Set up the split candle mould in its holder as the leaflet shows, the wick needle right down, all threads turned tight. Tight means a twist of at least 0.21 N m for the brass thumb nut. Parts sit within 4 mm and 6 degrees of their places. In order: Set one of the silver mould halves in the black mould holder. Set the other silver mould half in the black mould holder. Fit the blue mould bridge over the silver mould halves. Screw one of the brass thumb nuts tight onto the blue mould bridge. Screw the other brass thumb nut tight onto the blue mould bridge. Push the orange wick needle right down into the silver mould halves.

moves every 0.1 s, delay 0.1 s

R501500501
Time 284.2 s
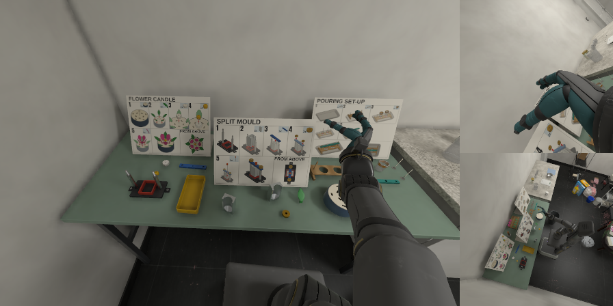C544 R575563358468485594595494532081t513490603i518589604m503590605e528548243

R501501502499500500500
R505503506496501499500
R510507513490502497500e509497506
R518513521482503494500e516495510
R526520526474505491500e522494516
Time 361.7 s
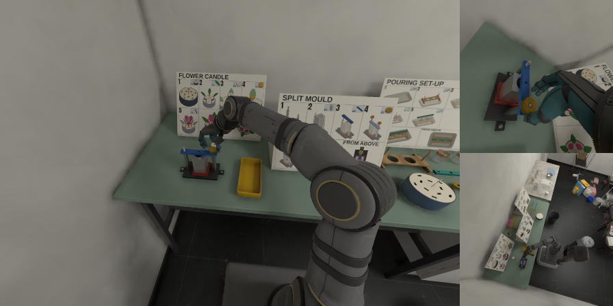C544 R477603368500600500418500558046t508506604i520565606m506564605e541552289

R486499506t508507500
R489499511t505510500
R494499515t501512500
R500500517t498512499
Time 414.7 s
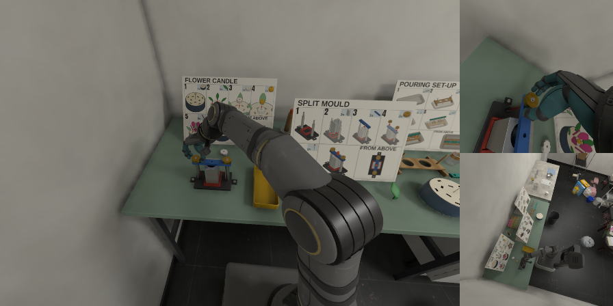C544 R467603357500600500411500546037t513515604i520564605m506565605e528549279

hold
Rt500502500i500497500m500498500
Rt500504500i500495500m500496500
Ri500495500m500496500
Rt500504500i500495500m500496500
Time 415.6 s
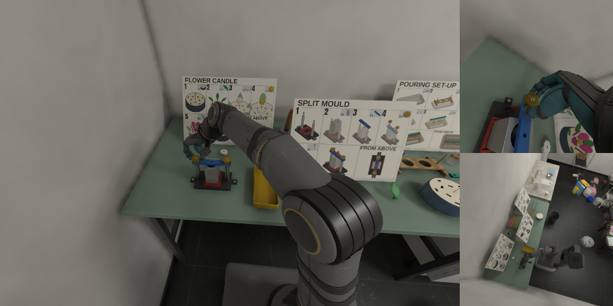C544 R467603357500600500411500545026t513519605i520557606m505557605e528549279

Rm500498500
R501500500500501500500t501513497i499492498m500496498
R502500500500507500500t502522494i499488497m499492497
R502500500500513500500
R501499500501518501500t502522493i498488496m500491496
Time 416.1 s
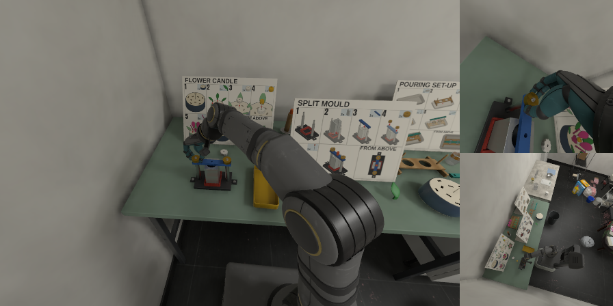C544 R467604357500600500414500551022t512521604i521556605m505555605e528549278

R501499500501520501500t503521494
R501499501500521500500t504522493i497487496m500490496
R501499501500521500500t506526491i498486495m499488495
R502499501500520500500t508528489i497485495m499487494
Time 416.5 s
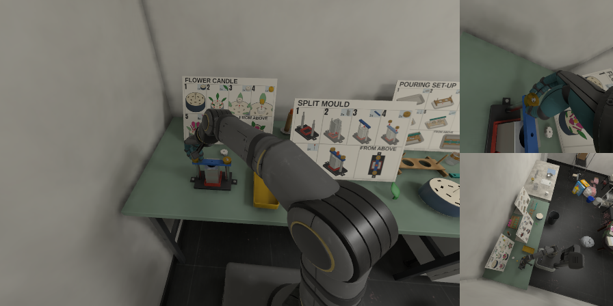C544 R467604357500600500427500568022t509521604i520555605m506556605e529548275

R502499501500520500500t509530488i497484494m499486494
R501499501500521500500t511529488
R501499500500521500500
R500499499500521500500
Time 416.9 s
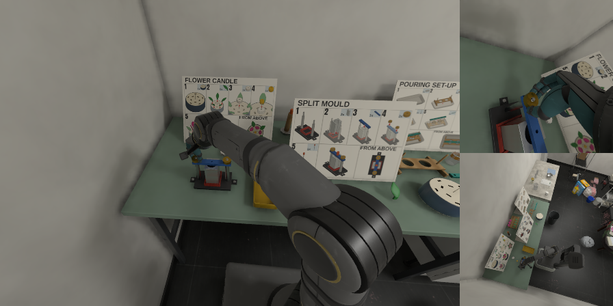C544 R467604357500600500448500585019t507522603i520555605m505554604e528547273

R500499499500519500500
R500499500500514500500t514528489i497483494m499488495
Rt516528489
hold
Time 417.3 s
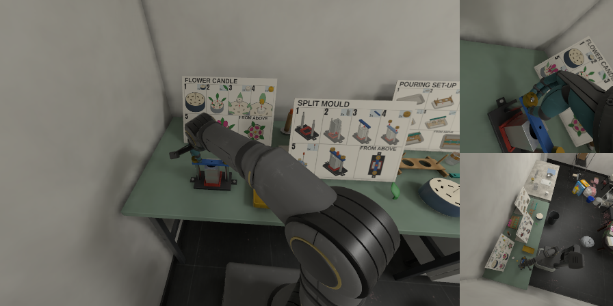C544 R467604357500600500464500593017t507524603i519555605m504551603e527547272

R498499498t515528489m500493497
hold
R497499498
Rt515528488i498481493
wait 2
Rt508515496i498490497m500497499
R496498498t499500500i499500500m500501500
R496497498t500499500i499501500
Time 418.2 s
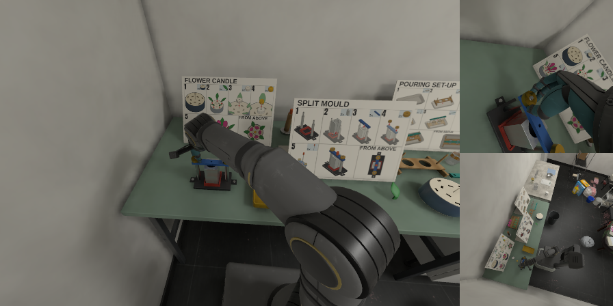C544 R467604357500600501465500593018t507523604i520556605m504551604e527547272

Rt501499500i499502500m500502500
R497496498t502499500i500502500m500502500
R498495498t502498500i500503500m500502500
R498492499t504492500i500507500m500509500
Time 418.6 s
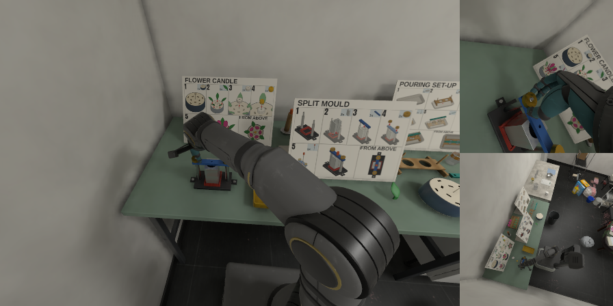C544 R467603357500600500465500594025t506520604i520559606m504555604e527547272

R499490499t506488500i500509500m501515500
R501488500t505490500m501514500
R501487500t503496501m501507501
R501490500m501501501
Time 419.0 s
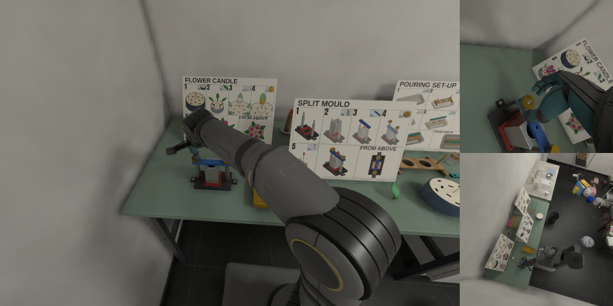C544 R467599357500600500464500593046t512509604i520567606m505569605e527547272

R501495500
Rt500501500
Rm500499500
hold
Rt500503500i500497500m500497500
R501501501500495500500t500505500i500498500
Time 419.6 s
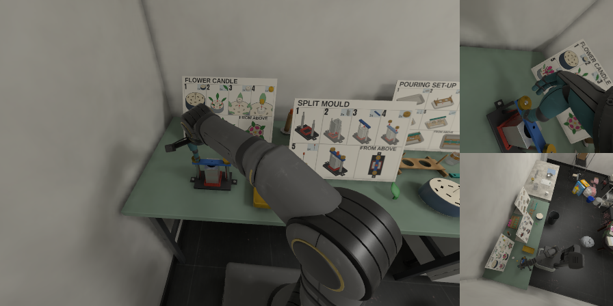C544 R467598357500600500464500593044t513511604i520567606m506567605e527547272

R501502501500490500500t501515498i500493499m500493498
R501504501500485500500t500503500i500498500m500498500
R501505501500482500500t500498500
R501505500500480500500i500502500m500502501
